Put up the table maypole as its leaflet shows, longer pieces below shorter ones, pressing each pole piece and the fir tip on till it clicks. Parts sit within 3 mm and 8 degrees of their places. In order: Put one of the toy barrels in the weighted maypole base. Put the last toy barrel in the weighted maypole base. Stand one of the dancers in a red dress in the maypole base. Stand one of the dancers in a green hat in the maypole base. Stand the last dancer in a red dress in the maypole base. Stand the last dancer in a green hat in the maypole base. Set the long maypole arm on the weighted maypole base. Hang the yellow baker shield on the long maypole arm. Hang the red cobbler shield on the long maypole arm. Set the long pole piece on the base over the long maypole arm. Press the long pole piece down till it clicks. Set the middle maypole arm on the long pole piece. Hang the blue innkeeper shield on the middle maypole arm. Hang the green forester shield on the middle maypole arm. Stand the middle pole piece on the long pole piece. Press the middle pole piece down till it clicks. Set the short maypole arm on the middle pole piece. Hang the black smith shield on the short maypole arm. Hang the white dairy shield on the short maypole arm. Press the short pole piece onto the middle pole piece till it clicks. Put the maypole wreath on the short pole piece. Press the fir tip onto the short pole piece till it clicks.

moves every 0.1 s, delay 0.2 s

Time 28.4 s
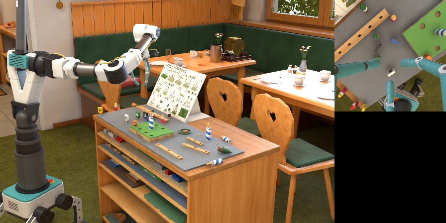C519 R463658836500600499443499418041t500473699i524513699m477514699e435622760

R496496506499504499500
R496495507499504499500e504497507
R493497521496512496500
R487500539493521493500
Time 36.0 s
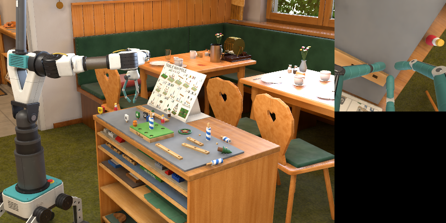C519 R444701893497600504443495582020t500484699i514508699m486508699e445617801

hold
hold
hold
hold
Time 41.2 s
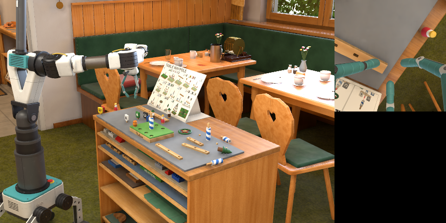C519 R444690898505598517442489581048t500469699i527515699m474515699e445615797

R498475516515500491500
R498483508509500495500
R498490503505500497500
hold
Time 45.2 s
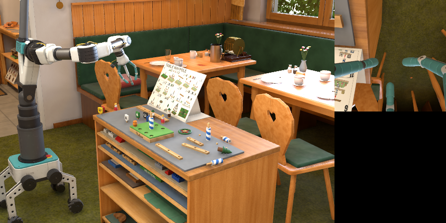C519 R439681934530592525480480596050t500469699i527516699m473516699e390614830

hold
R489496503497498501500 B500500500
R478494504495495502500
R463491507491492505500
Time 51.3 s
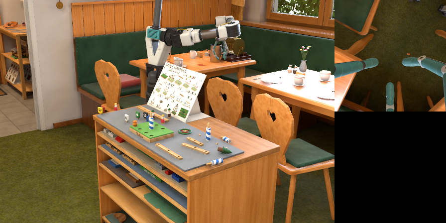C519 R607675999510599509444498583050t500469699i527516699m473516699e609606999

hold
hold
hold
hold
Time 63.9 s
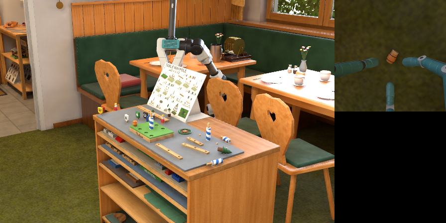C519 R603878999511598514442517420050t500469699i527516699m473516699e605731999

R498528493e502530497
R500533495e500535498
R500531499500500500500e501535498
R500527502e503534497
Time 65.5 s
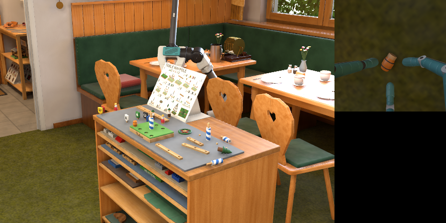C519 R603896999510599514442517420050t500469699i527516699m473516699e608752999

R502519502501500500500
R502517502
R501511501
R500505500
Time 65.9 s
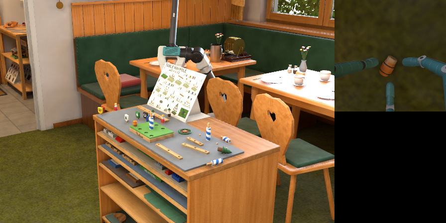C519 R604902999509599514442517420050t500469699i527516699m473516699e601755999

hold
hold
hold
hold
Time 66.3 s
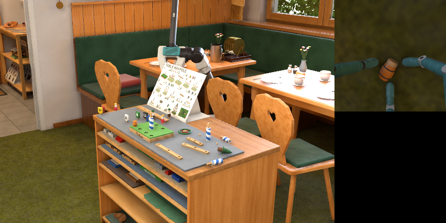C519 R604905999510598514442517420050t500469699i527516699m473516699e599755999

Rt500505500i496497500m505498500
Rt500511500i491495500m509495500
Rt500511500i491494500m510494500
Rt500504500i491494500m508495500
Rt500504500i491494500m504498500
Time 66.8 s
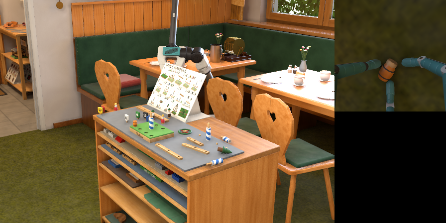C519 R604905999510599514442517420035t500479699i524515699m480511699e599755999

Rt500500501i496498500m500501500
Rt500502500i499500500m502499500
Rt500505498i495497498m508495497
Rt500510496i490494496m513492495
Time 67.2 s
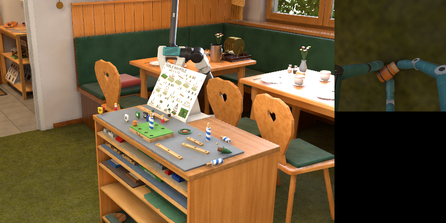C519 R604905999510598514442517420028t500479700i518510699m482510699e599756999

Rt500510496i489494496m513491495
Rt500509498i490494497m511493497
Rt500504500i494497499m505498500
Ri497499500m501500500
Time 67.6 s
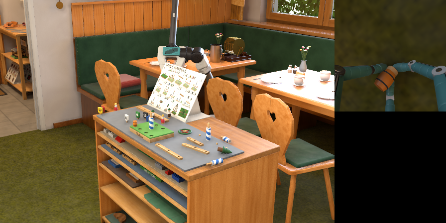C519 R604905999510598515442517420003t500490696i507504695m495502695e599756999

Rt500499501i500500501m497502501
Rt500497501i503502502m495503502
Rt500492503i509505504m490506504
Rt500493502i509505503m491505503
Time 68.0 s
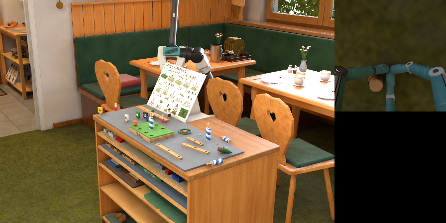C519 R604905999510598515442517420003t500490697i506504696m494504696e599756999

hold
hold
hold
hold
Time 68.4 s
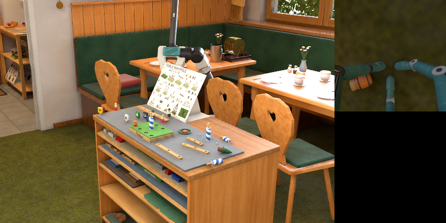C519 R604905999510598515442517420021t500483699i514508699m485509699e599756999

hold
hold
R500491498504495500500t500497500i503502500m498501500
R500486495507489501500t500492500i508505500m493504500
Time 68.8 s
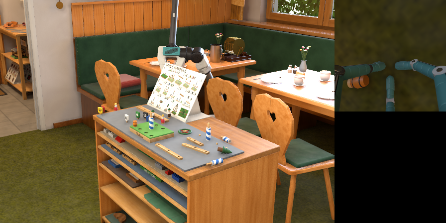C519 R604905999510598515442517420021t500483699i514508699m485509699e599756999

R501484491510485501500t500490500i509505500m492505500
R499486490511484500500i506503500
R499488488512483500500
R499489488512483500500
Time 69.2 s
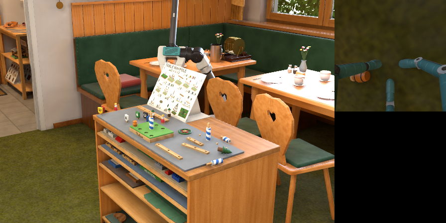C519 R604901999506597524453525415041t500473699i523513699m477513699e606753999

R500489488512483499500
R500489488512484498500
R499489488513485498500
R499489489513485498500
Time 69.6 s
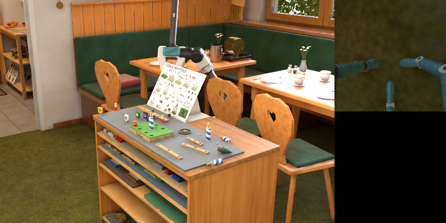C519 R604899999501593538470536412042t500472699i524513699m477514699e611751999

R499488489513485498500
R499488490513485497500
R500488491513485496500
R499489491513485496500
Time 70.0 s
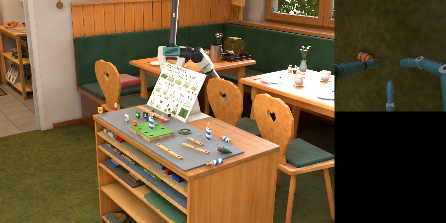C519 R604895999496586551486550414042t500472699i524513699m477514699e616748999

R499489492513486496500
R499489492512487495500
R500489493512488495500
R501490494511489495500
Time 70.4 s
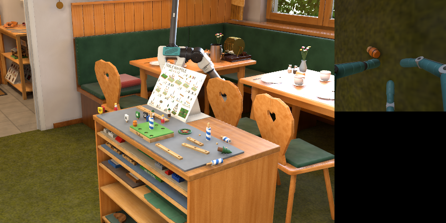C519 R604892999491578561502562421042t500472699i524513699m477514699e616747999

R500493496509492497500
hold
hold
hold
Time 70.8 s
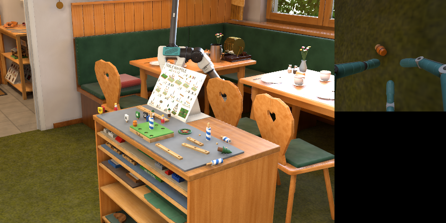C519 R604889999488572568512569429042t500472699i524513699m477514699e615748999

hold
R500499499
R500505497499500500500e500506506
R499514495e501514509
R499522495e503522510
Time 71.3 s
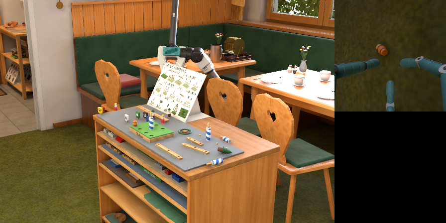C519 R604890999487572569513570429042t500472699i524513699m477514699e615749999

R500523498e504524510
R501517503e504520509
R501507506501500499500e502512508
R501500506
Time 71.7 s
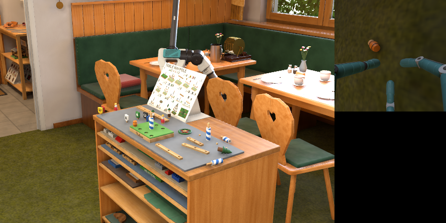C519 R603898999487573568513569429042t500472699i524513699m477514699e616755999

hold
hold
hold
R498497506
R496495513
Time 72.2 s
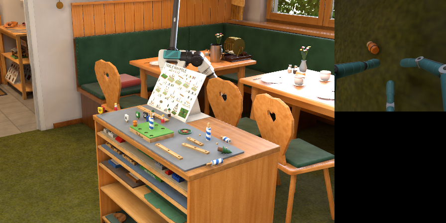C519 R604898999488572568513569429042t500472699i524513699m477514699e617756999

R495494520501500500500
R495494522
R495495523
R495496523
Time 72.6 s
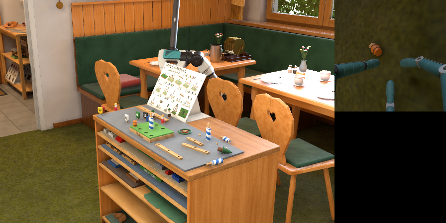C519 R603897999488572569513570430042t500472699i524513699m477514699e617756999

R495497524
R495500524
R495502523501500501500
R495505523
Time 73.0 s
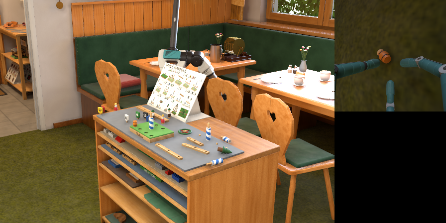C519 R601896999488571569513570430042t500472699i524513699m477514699e616757999

R496508521
R495510521
R496511517
R497510514
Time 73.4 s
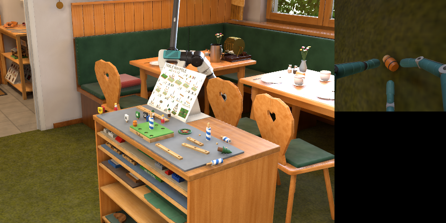C519 R600899999487571570512571431042t500472699i524513699m477514699e610760999

R498507509500501499500
R499504507
hold
hold
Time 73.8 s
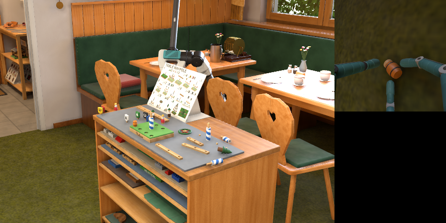C519 R599902999487571570512571431042t500472699i524513699m477514699e603763999

R499498500500500500500
hold
hold
R499498499
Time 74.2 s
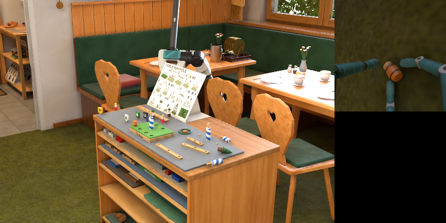C519 R599903999487571570512571431042t500472699i524513699m477514699e602763999

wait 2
Rt500505500i495498500m505497500
R499498499t500511500i491495500m509494500
Rt500503499i496498499m504497499
Rt500507498i490494497m509494497
R500498499t500506498i491495497m509495497
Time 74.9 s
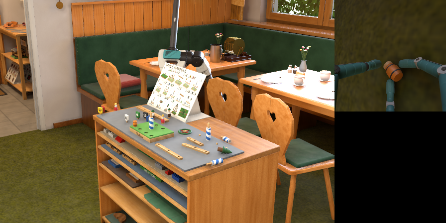C519 R599903999487571570512571431027t500480699i518510699m483510700e602764999

hold
hold
hold
hold
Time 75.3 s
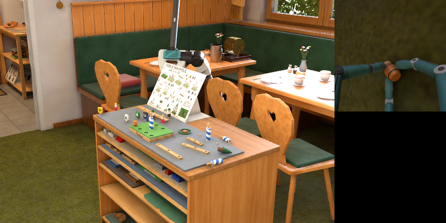C519 R599903999487571570512571431022t500484698i517508698m484507699e602764999

R499498499
hold
Ri492498498m509498498
R500499499
hold
R499498499t500501500
R499498499i491498498
hold
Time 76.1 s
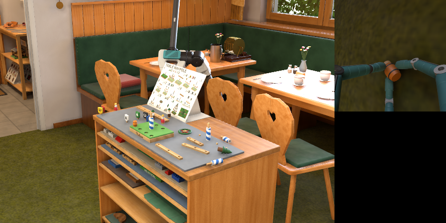C519 R599904999487571570512571431022t500484698i517508698m484507699e601764999

hold
hold
hold
R499497499
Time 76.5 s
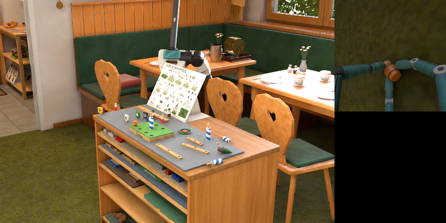C519 R599904999487571570512571431022t500484698i517508699m484507699e601764999

R499496499
R500495500
R500495500
R500495500
R500495500
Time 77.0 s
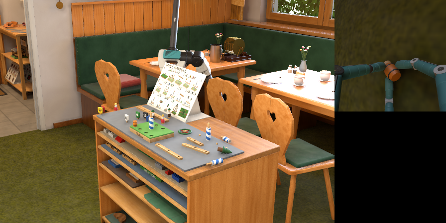C519 R599903999487571570512571431022t500484698i517508699m484507699e602764999

R499494499
R499494499
R499494499
R500494500m509498497
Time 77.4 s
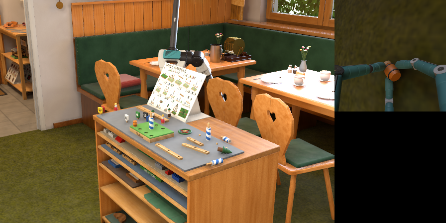C519 R599903999487571570512571430022t500484698i517508699m484507699e604763999

R500494500
R500493500
R499493500
R500493500
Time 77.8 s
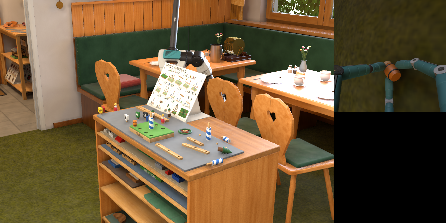C519 R599901999487571570512571430022t500484698i517508699m484507699e606762999

R499493499
R499494499
R499495499
hold
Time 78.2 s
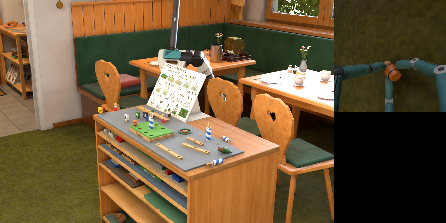C519 R599900999488571570512571430022t500484698i517508699m484507699e608761999

R500497500
hold
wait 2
R498495492493500500500
R496493483485501500500
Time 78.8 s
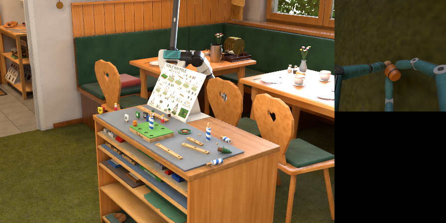C519 R599899999487571570512571430022t500484698i517508699m484507699e609760999

R494491474478501499500
R491490469475501499500
R490490467473501499500
R489490467472502500500
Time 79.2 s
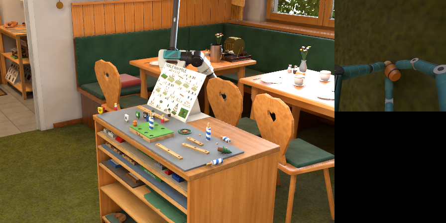C519 R598899999489581558512559420022t500484698i517508699m484507699e619754999

R488491467472502500500
R488491468472502499500
R489492469472501498500
R491494469472502497500
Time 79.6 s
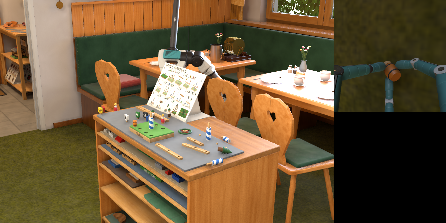C519 R595898999490595530510531406022t500484698i517508699m484507699e623750999

R491497468471502497500
R491499469472502497500
R491501468472502497500
R490502468472502496500
